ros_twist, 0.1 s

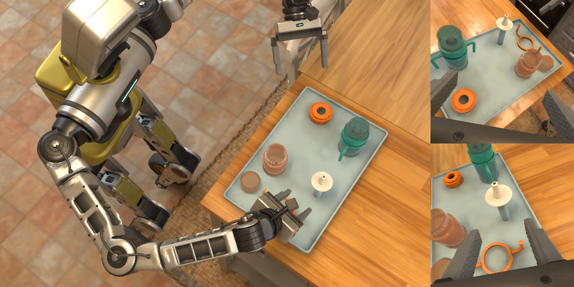R 606 -60 156, 27 75 -61, 94 -34 0, 56. L 478 259 240, 43 -62 -66, -82 -57 0, 110. Base. Camera 658 -483 1334, -23 37 -90, 89 45 -5

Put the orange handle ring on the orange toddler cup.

right_twist: {linear: {x: 0.065, y: 0.021, z: -0.177}, angular: {x: 0.00, y: 0.00, z: 0.00}}
right_gripper: {position: 0.032}
left_twist: {linear: {x: 0.000, y: 0.000, z: 0.000}, angular: {x: 0.00, y: 0.00, z: 0.00}}
left_gripper: {position: 0.110}
cmd_vel: {linear: {x: 0.000, y: 0.000}, angular: {z: 0.00}}
